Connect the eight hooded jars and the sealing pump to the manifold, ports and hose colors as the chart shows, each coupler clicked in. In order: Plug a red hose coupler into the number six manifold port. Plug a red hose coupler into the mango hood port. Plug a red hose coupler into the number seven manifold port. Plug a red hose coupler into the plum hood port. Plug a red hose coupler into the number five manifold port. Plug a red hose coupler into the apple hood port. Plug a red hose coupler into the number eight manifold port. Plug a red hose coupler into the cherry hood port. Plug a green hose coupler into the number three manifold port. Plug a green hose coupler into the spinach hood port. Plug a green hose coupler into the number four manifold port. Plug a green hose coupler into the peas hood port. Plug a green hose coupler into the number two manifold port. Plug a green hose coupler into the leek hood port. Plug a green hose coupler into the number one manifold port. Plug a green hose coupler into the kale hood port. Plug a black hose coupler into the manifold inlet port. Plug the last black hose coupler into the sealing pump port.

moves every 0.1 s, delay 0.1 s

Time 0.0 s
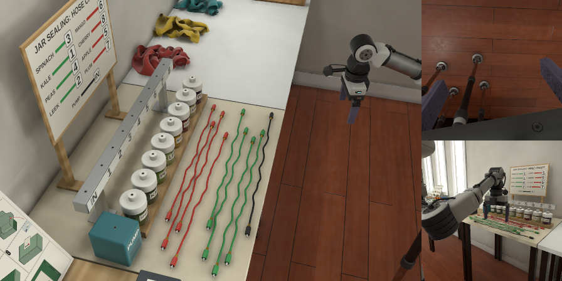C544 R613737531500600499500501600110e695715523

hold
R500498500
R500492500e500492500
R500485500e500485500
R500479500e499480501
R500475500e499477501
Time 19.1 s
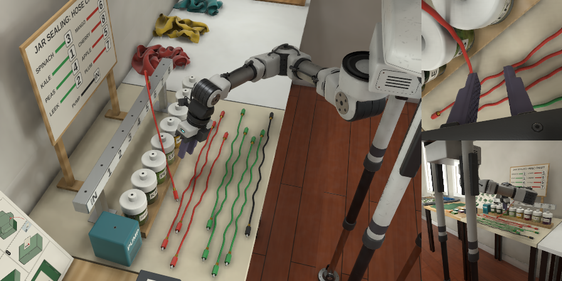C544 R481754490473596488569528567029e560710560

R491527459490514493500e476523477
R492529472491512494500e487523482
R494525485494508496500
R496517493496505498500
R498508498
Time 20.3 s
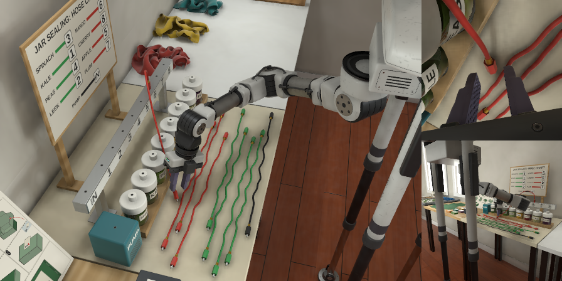C544 R477769476480595478583529547029e553722551

R496514497497501499500
R497513498
R499508498
R500504499
hold
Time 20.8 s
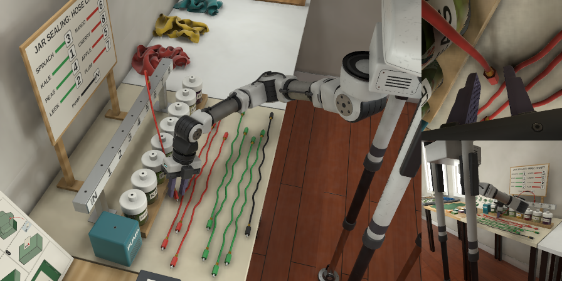C544 R475775474481595475584529545029e554726549

R500501500500500500471
hold
hold
hold
hold
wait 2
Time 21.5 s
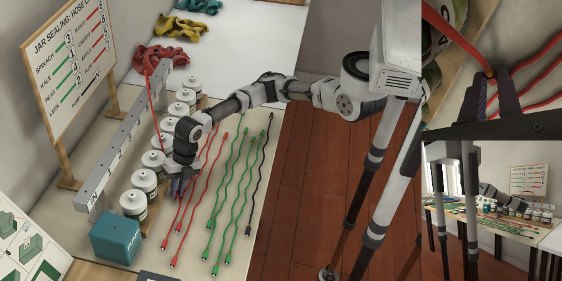C544 R475775474481595475584529545013e554726549

hold
R499494502501499501500
R499486504502499501500e497489504
R500477509504498502500e497482508
R502470514507496504500e500479511
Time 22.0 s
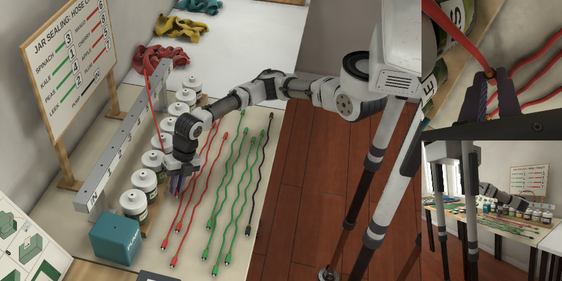C544 R475769476479595478583529548013e553722551

R506467524511493508500e507474517
R510467534515491510500
R513469541518489512500
R513469545520488513500e528467525
R510470547522487513500e530467523
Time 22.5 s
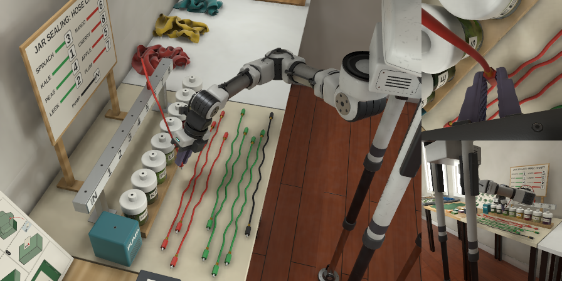C544 R480752495462593500566527570013e562706563

R506470548522487514500e535469521
R502469549521488514500e537469518
R498470549520488513500e539474515
R491476544518489512500e533482510
R484483537516491511500e523488506
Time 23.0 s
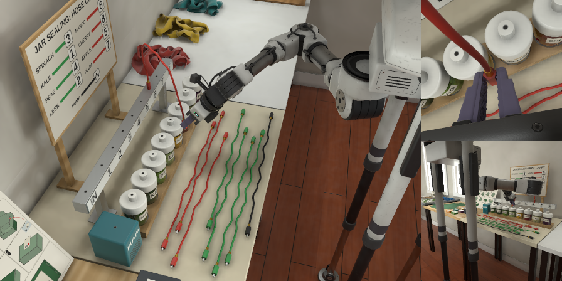C544 R480736521438576521542510590013e582691572

R479495528512494508500e510495503
R476504519507496505500e497501499
R480507510504497503500
R486505505
R493503502501500501500
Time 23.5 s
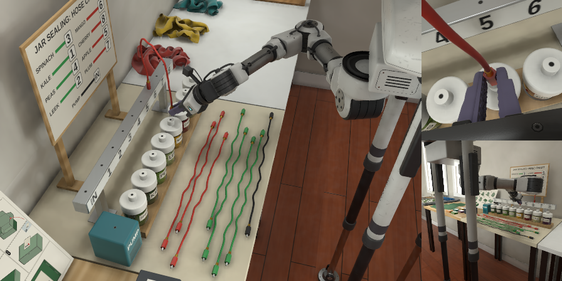C544 R470737531430567525535500594013e582691572

hold
hold
hold
hold
hold
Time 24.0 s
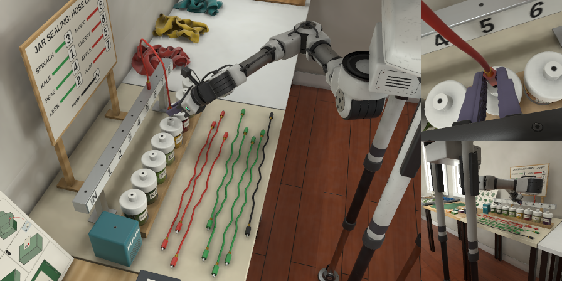C544 R470737531430566526535500594013e582692571

hold
R500502500
R500505500
R500509499
R500511499
R500512500
R500513500
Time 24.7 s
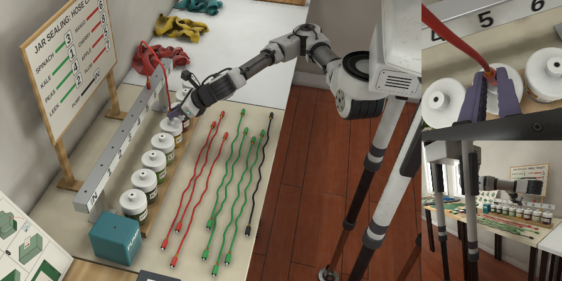C544 R469741531429566526535500594013e582695571

R500513500e498503499
R500514501
hold
R500509501
R500504500
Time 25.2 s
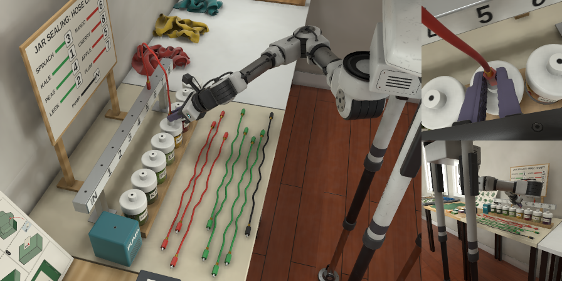C544 R470742531428565526535500594013e582696571

R500500500
hold
R500499500
hold
hold
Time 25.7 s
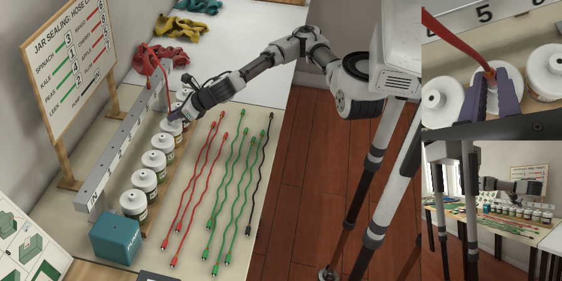C544 R470742531430566526535500594013e581695571

R500499500500500500513
hold
hold
hold
hold
hold
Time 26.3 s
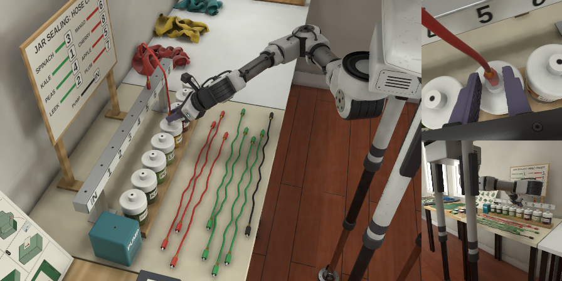C544 R469742531430566526535500594026e581695571

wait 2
R506499498
R513498496
R522497495501500498500e510493502
R528497495501499494500e512486503
R528501500501497487500e511476504
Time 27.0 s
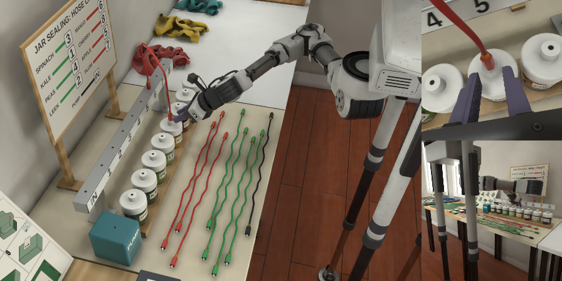C544 R478741529432569526534498594026e586692572

R524506507501495480500
R520510514501493476500
R518512517501491474500
R517512518501489474500
R517512519502488474500
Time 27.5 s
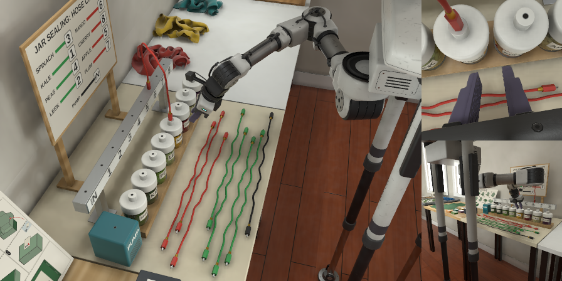C544 R490746536464591520516485598026e586678572

R517512520502486475500
R517511520502485476500e487487496
R517511521503484477500e484489495
R517510521504482478500e482491494
R517510522505481479500
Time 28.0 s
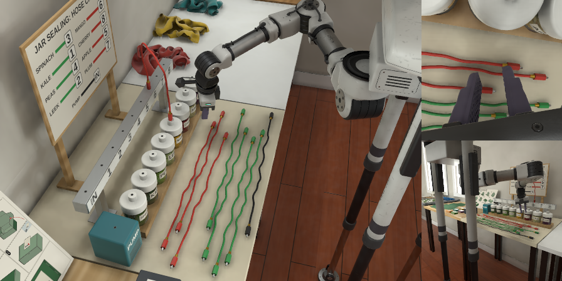C544 R499752547501598520479481596026e579672570

R516509523506481480500
R515509523507480481500
R514509523508479482500
R514508523510479484500
R513508524511479485500e490492495
